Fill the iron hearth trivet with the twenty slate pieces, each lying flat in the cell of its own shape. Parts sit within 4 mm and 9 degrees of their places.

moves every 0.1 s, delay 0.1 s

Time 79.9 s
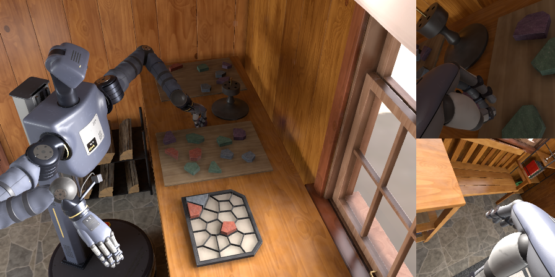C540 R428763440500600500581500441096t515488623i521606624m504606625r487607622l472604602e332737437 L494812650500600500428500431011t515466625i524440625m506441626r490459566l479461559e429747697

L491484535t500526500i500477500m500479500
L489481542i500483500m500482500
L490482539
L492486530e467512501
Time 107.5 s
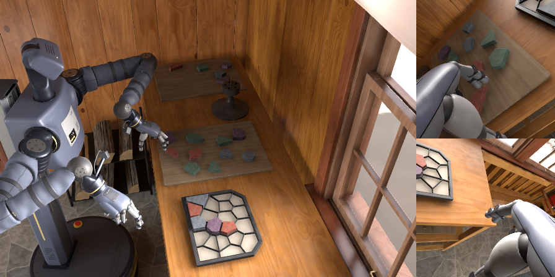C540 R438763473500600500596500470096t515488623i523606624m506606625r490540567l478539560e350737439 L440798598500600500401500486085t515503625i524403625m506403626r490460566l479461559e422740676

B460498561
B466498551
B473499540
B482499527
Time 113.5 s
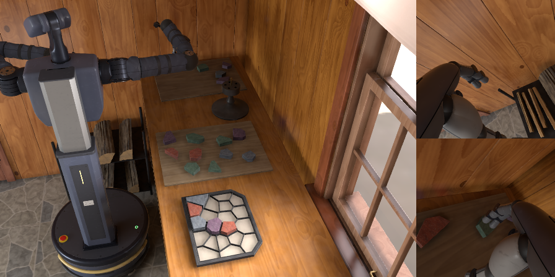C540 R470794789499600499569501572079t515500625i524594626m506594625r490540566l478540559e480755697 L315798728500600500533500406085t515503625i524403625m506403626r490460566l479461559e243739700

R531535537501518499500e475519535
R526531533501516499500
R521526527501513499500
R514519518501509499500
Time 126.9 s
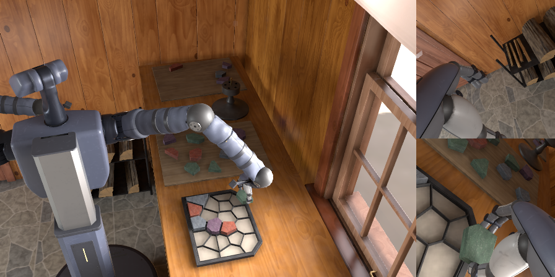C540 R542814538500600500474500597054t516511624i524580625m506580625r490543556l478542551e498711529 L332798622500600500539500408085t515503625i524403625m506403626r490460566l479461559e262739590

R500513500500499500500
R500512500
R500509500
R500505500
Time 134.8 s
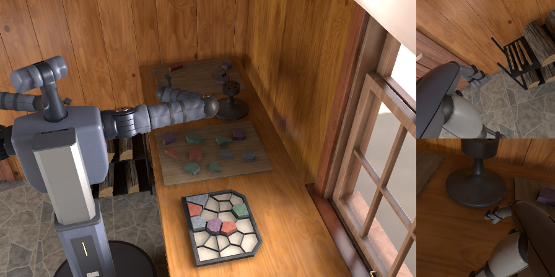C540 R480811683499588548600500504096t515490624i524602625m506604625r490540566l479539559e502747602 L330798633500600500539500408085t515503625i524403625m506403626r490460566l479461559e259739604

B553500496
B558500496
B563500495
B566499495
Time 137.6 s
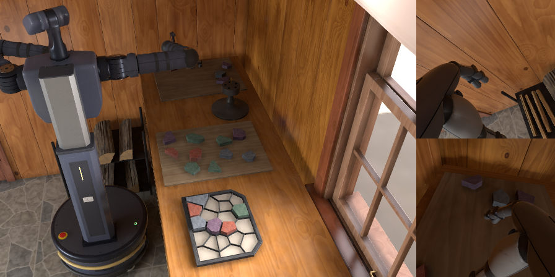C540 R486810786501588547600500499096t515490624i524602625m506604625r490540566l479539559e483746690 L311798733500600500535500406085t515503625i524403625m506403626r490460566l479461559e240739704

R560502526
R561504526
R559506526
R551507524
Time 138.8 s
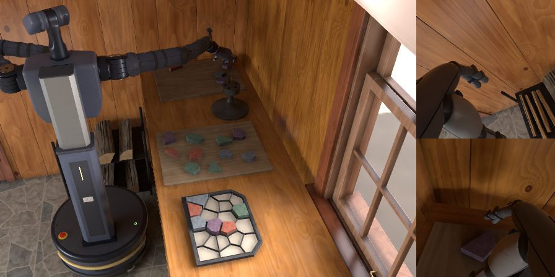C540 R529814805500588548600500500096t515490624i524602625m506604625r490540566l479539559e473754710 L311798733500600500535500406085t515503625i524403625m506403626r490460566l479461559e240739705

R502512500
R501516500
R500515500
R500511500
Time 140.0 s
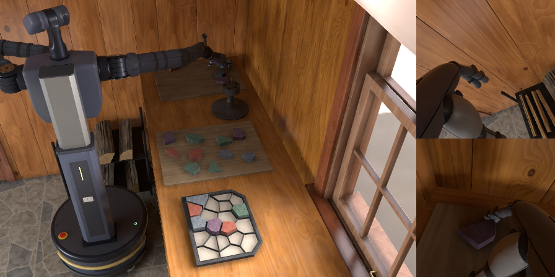C540 R519822803501588548600499500096t515490624i524603625m506605625r490540566l479539559e475755706 L311798733500600500535500406085t515503625i524403625m506403626r490460566l479461559e240739705

R468500494
R469500494
R472500494i499502499
R476500495
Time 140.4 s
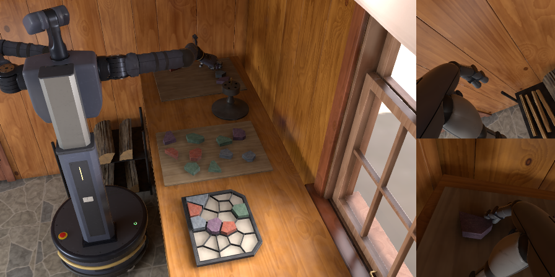C540 R506822800500588548600500500096t515490624i524603625m506604625r490540566l479539559e478753701 L311798733500600500535500406085t515503625i524403625m506403626r490460566l479461559e240739705

R479500496
R485500497
R492499498i500504499
R499492500i501504499
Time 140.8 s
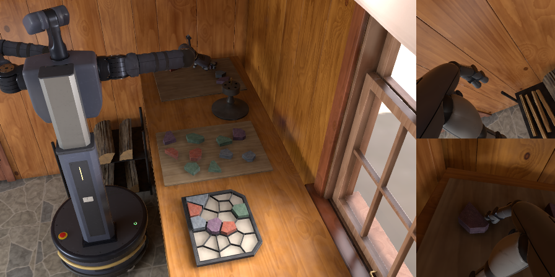C540 R499822799500588548600500500096t515490624i523602626m506604625r490540566l479539559e478752700 L311798733500600500535500406085t515503625i524403625m506403626r490460566l479461559e240739705

R504485501i501503499
R507482502i501501500
R509482502
R507489501i500499500
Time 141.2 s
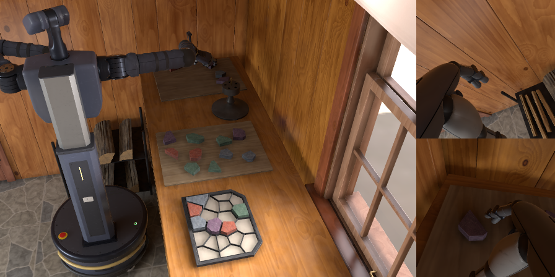C540 R502815800500588548600500500096t515490624i524604625m506604625r490540566l479539559e479751699 L311798733500600500535500406085t515503625i524403625m506403626r490460566l479461559e240739704

hold
hold
hold
R501499501498496500500t500510501i500496499m500492500
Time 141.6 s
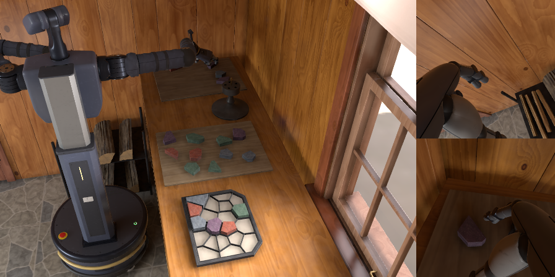C540 R503814800500588548600500500096t515490624i524600626m506604625r490540566l479539559e479750699 L311798733500600500535500406085t515503625i524403625m506403626r490460566l479461559e240739704

R502498502496490499500t500513501i500492499m500488500
R505497504493481499500i500492499m500489500
R507498507490473498500t500503500m500495500
R508498508489469497500t500501500i500499500
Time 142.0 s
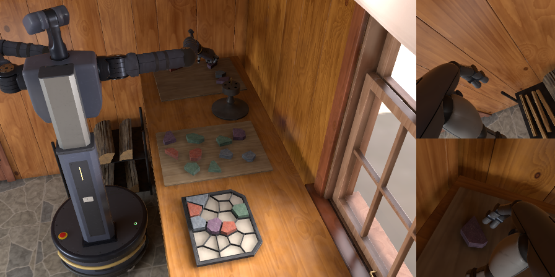C540 R504813801490592537596500526075t515502625i524591625m506592625r490540566l479539559e480750698 L311798733500600500535500406085t515503625i524403625m506403626r490460566l479461559e240739704

R506498509489467495500i500499500m500499500
R506498509490467493500t500503500i500498500m500498500
R506499508491467492500t500508500i500495500m500495499r500500498l500500498e493500513
R505499507491467491500t500500499i500501500m500499500r500500499l500500499
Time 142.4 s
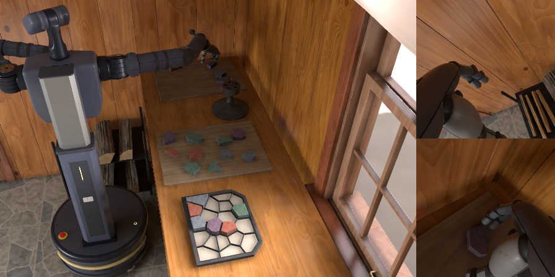C540 R507813804485598516573500569069t515505625i524589625m506589625r490540565l479539559e477750703 L311798733500600500535500406085t515503625i524403625m506403626r490460566l479461559e240739704

R505499508492467490500t500497500i500502500m500501500r500500501l500500501
R504501507494469490500t500496500
R504501505496473490500
R503501503497480492500
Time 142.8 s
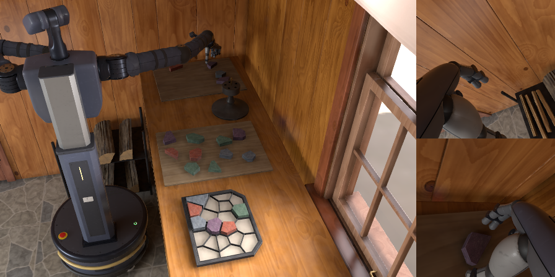C540 R509813807495600502535500593073t515503625i524591625m506590625r490540566l479539560e472753711 L311798733500600500535500406085t515503625i524403625m506403626r490460566l479461559e240739705

R501501502498487495500
R500500501500493497500
R500500500500497499500
hold
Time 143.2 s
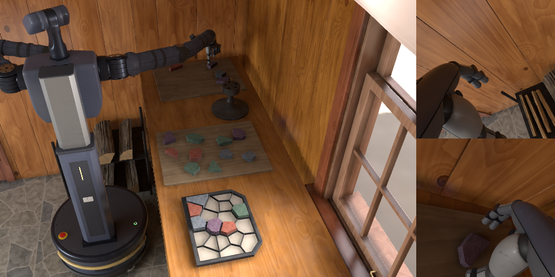C540 R510813807500600500523500597073t515503625i524591625m506590625r490540566l479539560e470754714 L311798733500600500535500406085t515503625i524403625m506403626r490460566l479461559e240739705

hold
R500501500i500499500m500499500
R501506500t500504500i500495500m500495500
R500512501
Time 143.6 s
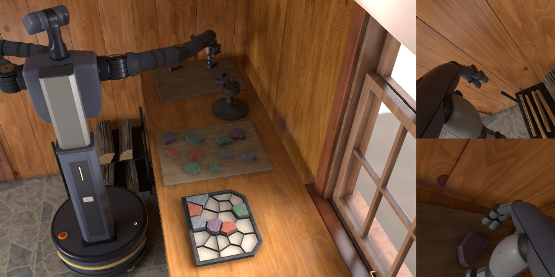C540 R510814808500600500523500597070t515504625i524589625m506589625r490540566l479539560e469755715 L311798733500600500535500406085t515503625i524403625m506403626r490460566l479461559e240739705

R500515501t500504500i500495500m500495500
R500515500t500504500i500495500m500495500
R501512500t500504500i500495500m500495500
R500508500t500504500i500495500m500495500
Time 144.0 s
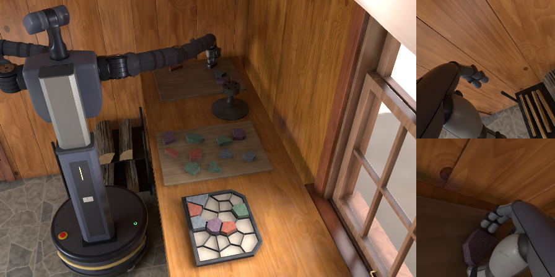C540 R510821808500600500523500597058t515509625i524582625m506582625r490540566l479539560e467758717 L311798733500600500535500406085t515503625i524403625m506403626r490460566l479461559e240739705

Rt500504500i500495500m500495500
Rt500504500i500495500m500500501
Rt500499500i500495500
Rt500503500i500499500m500498500
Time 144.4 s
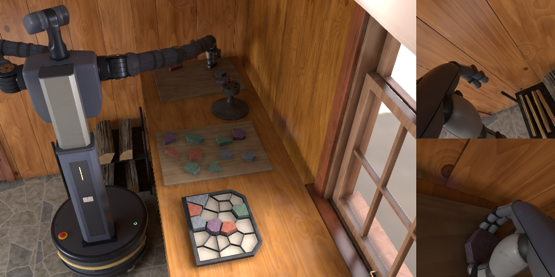C540 R510822808500600500523500597054t515510625i524578625m506581626r490540566l479539560e467758717 L311798733500600500535500406085t515503625i524403625m506403626r490460566l479461559e240739705

Rt500508500i500498500m500495499r500500498l500500498
Rt501514499i499496499m500493498r500500497l501500497
R500498500t501514498i499494499r500500497
R500490500t501514498i499493499m500492498r500500497l501501497
R500481498500501500500i500493499r500500497
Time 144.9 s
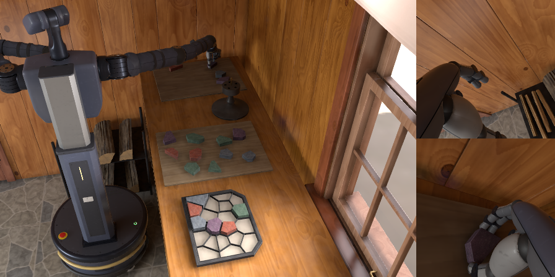C540 R510821808500600500523500597052t515512624i523578625m506579625r490540563l479539557e467757717 L311798733500600500535500406085t515503625i524403625m506403626r490460566l479461559e240739704

R502477491500503500500r500500497l500500498
R503478483500506500500r500500497l500500498
R506484468500512500500
R507492455500517500500r500501497l500501498
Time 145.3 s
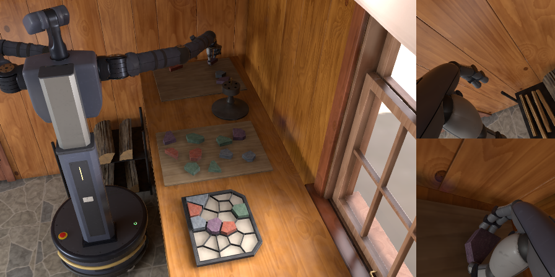C540 R511812803500600500530500595051t515512624i524577625m507579625r490540559l479540554e477751704 L311798733500600500535500406085t515503625i524403625m506403626r490460566l479461559e240739704

R508495445500520500500
R508495441501522501500
R507496438500523501500r499501499l500501499e513479445
R504497439500523501500e508483450
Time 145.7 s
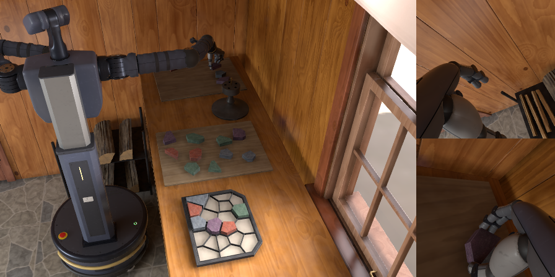C540 R516810778501600500558499582051t515512624i524577625m507579625r490541557l479541552e486741679 L311798733500600500535500406085t515503625i524403625m506403626r490460566l479461559e240739704

R490497443500524501500e504486456
R472497447499524501500r500502499l500500499e500484461
R463497448499524501500e498485467
R463497449499524500500e497488471
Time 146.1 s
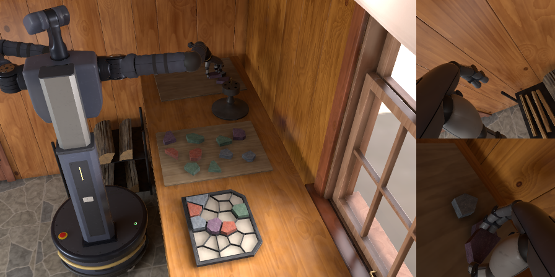C540 R509809753500600500583499556051t515512624i524577625m507579625r490543556l478542551e486734660 L311798733500600500535500406085t515503625i524403625m506403626r490460566l479461559e240739704

R466497448500524500500e496489473
R468499445499523501500e495492473
R472499443499523501500
R477499442499524501500
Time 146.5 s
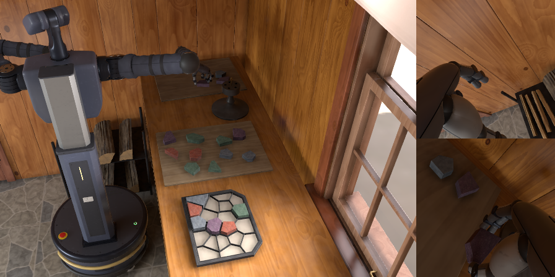C540 R494808730501600501597499524051t515512624i524577625m507579625r490543556l478541551e484730648 L311798733500600500535500406085t515503625i524403625m506403626r490460566l479461559e240739704

R483499440499524501500
R488499438499524501500e487491465
R496500437499524501500e483491462
R505501437499524501500e479489461
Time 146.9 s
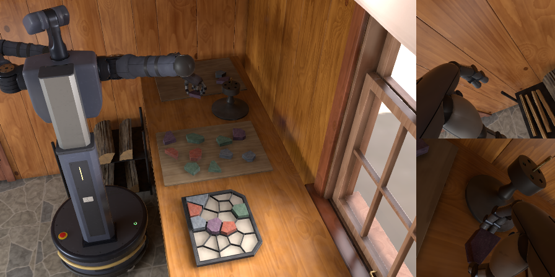C540 R488808704501600501599499489051t515512624i524577625m507579625r490543556l478541551e478725632 L311798733500600500535500406085t515503625i524403625m506403626r490460566l479461559e240739705

R514501438499524501500e476489462
R519500441499523501500e475490465
R519500448499521501500e478490474
R515501456499519500500e484476492
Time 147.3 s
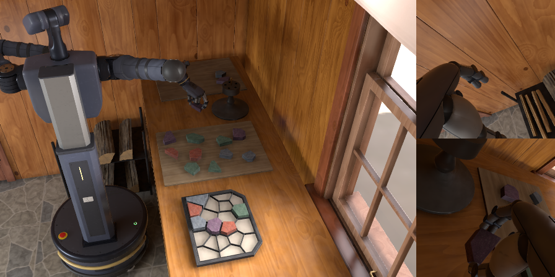C540 R494808677500600501589500455051t515512624i524577625m507579625r490543556l478541551e467720617 L311798733500600500535500406085t515503625i524403625m506403626r490460566l479461559e240739705

R509500461499517500500e488448519
R498500462499516500500e489430542
R488500463500516500500e489437551
R483500463500515500500e490454547
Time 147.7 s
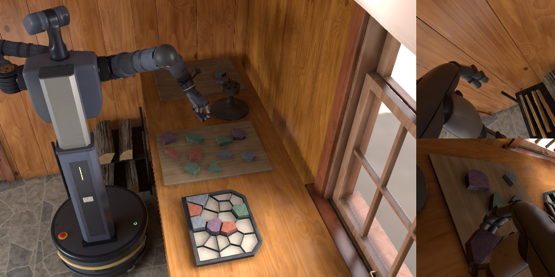C540 R496809660500600500575500434051t515512624i524577625m507579625r490543556l478541551e462696631 L311798733500600500535500406085t515503625i524403625m506403626r490460566l479461559e240739704

R482500462500515500500e492469538
R483501464500515500500e494481527
R488501473499511500500e497491515
R492501484499506500500e499497506
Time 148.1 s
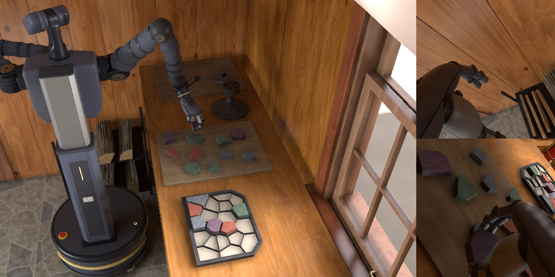C540 R488809644500600500558500419051t515512624i524577625m507579625r490543556l478541551e459686642 L311798733500600500535500406085t515503625i524403625m506403626r490460566l479461559e240739705

R496501493500503500500
hold
hold
hold
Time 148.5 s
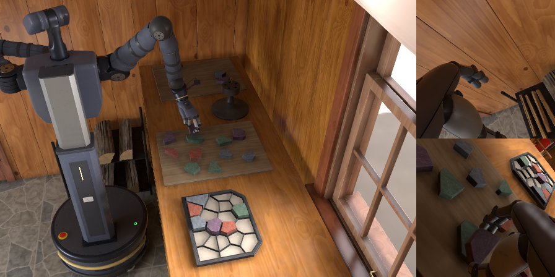C540 R487810642500600500555500416051t515512624i524577625m507579625r490543556l478541551e459686642 L311798733500600500535500406085t515503625i524403625m506403626r490460566l479461559e240739704

L499500500 B498500499
B493500499
B486500499
B479500500
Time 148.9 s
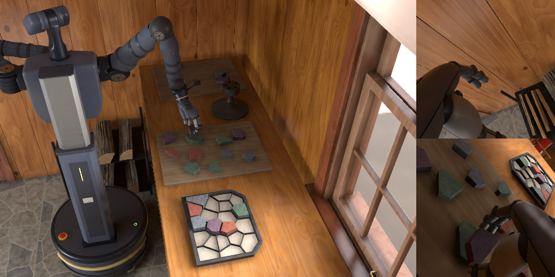C540 R488809639500600500555500416051t515512624i524577625m507579625r490543556l478541551e460686639 L312798731500600499534500406085t515503625i524403625m506403626r490460566l479461559e240739702

B471500500
B464500499
B458500499
B453500499
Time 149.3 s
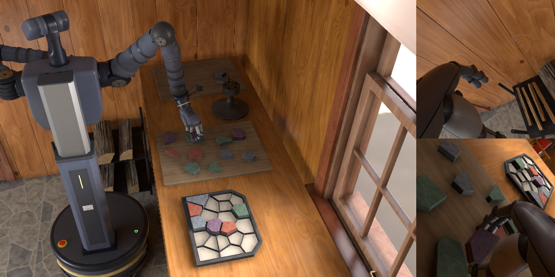C540 R491809624500600500555500416051t515512624i524577625m507579625r490543556l478541551e463686625 L315798716500600500534500406085t515503625i524403625m506403626r490460566l479461559e244739687

B447500498
B442500498
B438500498
B435500498
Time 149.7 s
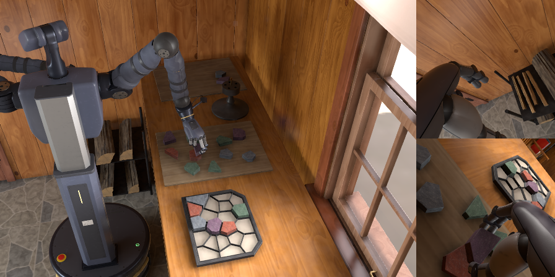C540 R496810599500600500554500416051t515512624i524577625m507579625r490543556l478541551e468686600 L321798692500600500534500406085t515503625i524403625m506403626r490460566l479461559e249739663

B432500498
B430500498
B429500498
B429500498
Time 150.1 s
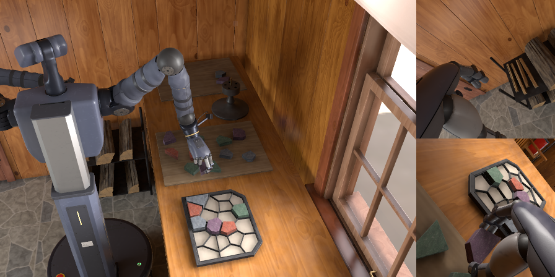C540 R501810572500600500554500416051t515512624i524577625m507579625r490543556l478541551e472686577 L326798666500600500533500406085t515503625i524403625m506403626r490460566l479461559e254739642

B429500498
L500500500 B430500497
B432500497
B435500498
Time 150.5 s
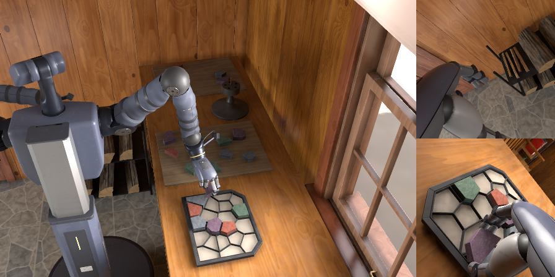C540 R508810537500600500553500415051t515512624i524577625m507579625r490543556l478541551e480686538 L334798632500600500533500405085t515503625i524403625m506403626r490460566l479461559e262739605

B438500498
B442500498
B447500498
B452500499
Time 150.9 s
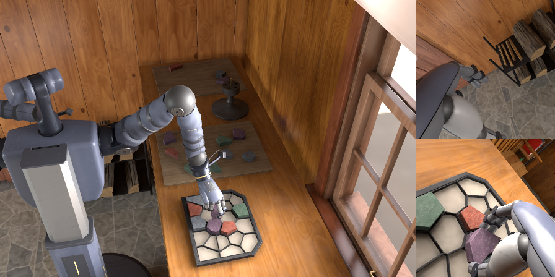C540 R512810511500600500553500415051t515512624i524577625m507579625r490543556l478541551e484686513 L339798607500600500532500405085t515503625i524403625m506403626r490460566l479461559e267739580

B458500499
B464500499
B471500499
B478500499
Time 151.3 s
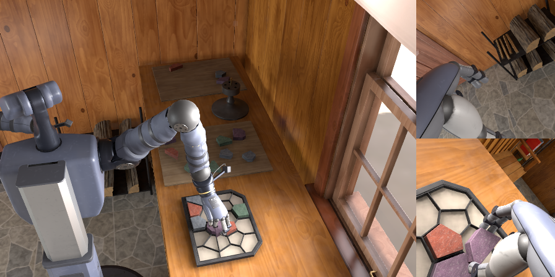C540 R515810496500600500553500415051t515512624i524577625m507579625r490543556l478541551e487686499 L342798592500600500532500405085t515503625i524403625m506403626r490460566l479461559e269739567

B485500500
B492500500
hold
hold
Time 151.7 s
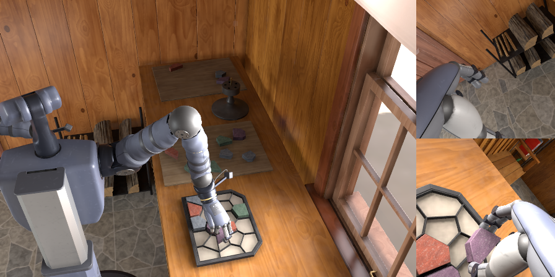C540 R516810490500600500552500415051t515512624i524577625m507579625r490543556l478541551e488686492 L343798587500600500532500405085t515503625i524403625m506403626r490460566l479461559e271739561

hold
hold
hold
R502504501
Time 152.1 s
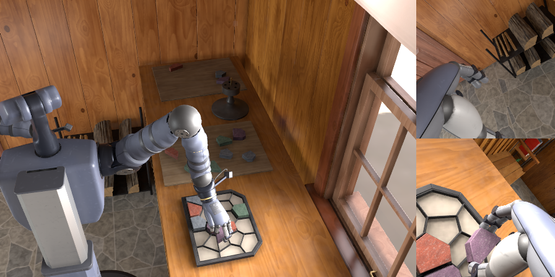C540 R516810490500600500552500415051t515512624i524577625m507579625r490543556l478541551e488686492 L343798587500600500532500405085t515503625i524403625m506403626r490460566l479461559e271739561

R505507503
R505508504500499501500
R504508503
R502505501
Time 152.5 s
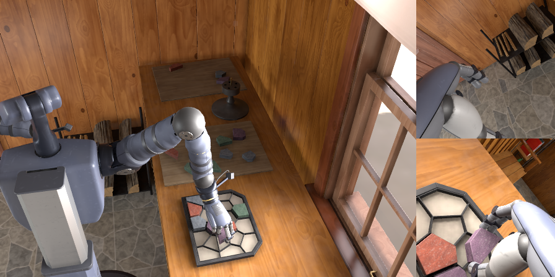C540 R518813492500600500553500415051t515512624i524577625m507579625r490543556l478541551e492689493 L343798587500600500532500405085t515503625i524403625m506403626r490460566l479461559e271739561

Rt502514499i499493499m500493499
hold
R500499500
R500500500
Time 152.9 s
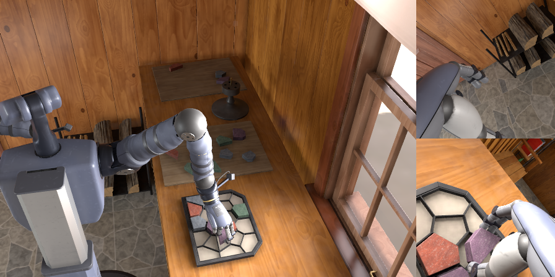C540 R518813492500600500553501415051t516512624i524577625m507579626r490543556l478541551e492690493 L343798587500600500532500405085t515503625i524403625m506403626r490460566l479461559e271739561

R501503500
R501507499
R500508499500501501500
R500508500t500514499
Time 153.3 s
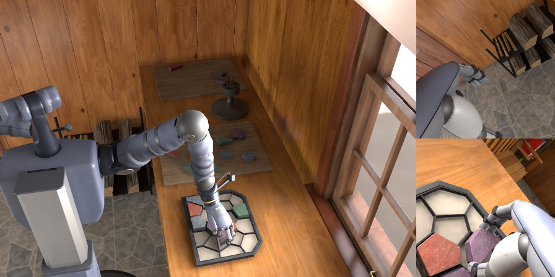C540 R518816492499600500553501415051t516512624i524577625m507579626r490543556l478541551e494692493 L343798587500600500532500405085t515503625i524403625m506403626r490460566l479461559e271739561

hold
hold
hold
hold
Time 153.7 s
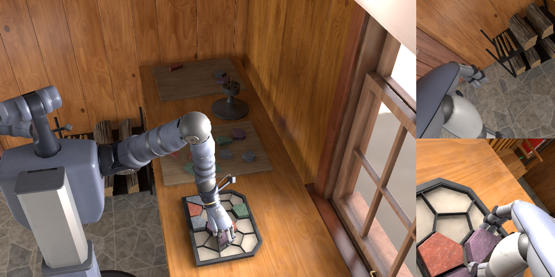C540 R518817492499600500552501415052t516512625i524577625m507579626r490543556l478541551e495693493 L343798587500600500532500405085t515503625i524403625m506403626r490460566l479461559e271739561

hold
R500501500t500507500i500497500m500497500
Rt501500500i500499500m500499500
Rt500499500i500501500m500501500
Rt500498500i500503500m500503500
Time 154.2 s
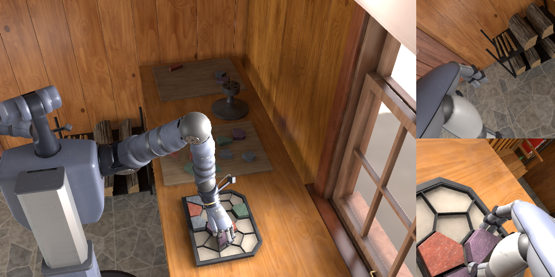C540 R518817492499600500552501415054t516510625i524578625m507579626r490543556l478541551e495693493 L343798587500600500532500405085t515503625i524403625m506403626r490460566l479461559e271739561

R499497500t500497500i500504500m500504500
R500496500t499494500i500509500m500508500r500498502l500499502
R500494500t499497500r500499504l500499503
R500491501500499500500m500504499r500498507l501497504
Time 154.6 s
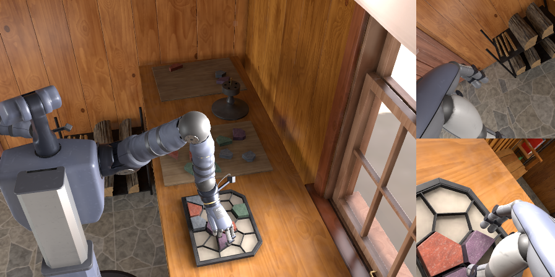C540 R518816492499600500552501415065t516506625i524585625m507586626r490542557l478541552e494692493 L343798587500600500532500405085t515503625i524403625m506403626r490460566l479461559e271739561

R501488508500496500500l501499505
R503487518500491500500r500500503
R506490535500483500500r500500502l500501503
R508494549500476500500r500500502l500500502
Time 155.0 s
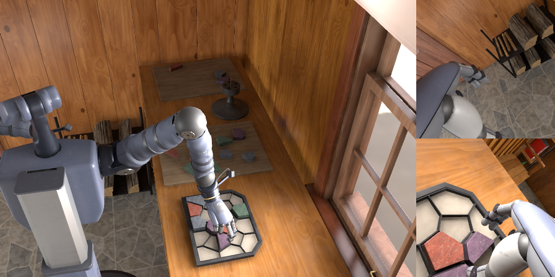C540 R519811497499600500561501421067t515506625i524588625m507588625r490541563l478539557e491688496 L343798587500600500532500405085t515503625i524403625m506403626r490460566l479461559e271739561

R508498558500471500500
R506498561500469499500r500500502
R502498562501468499500r500499501l501500501
R498499560501468500500
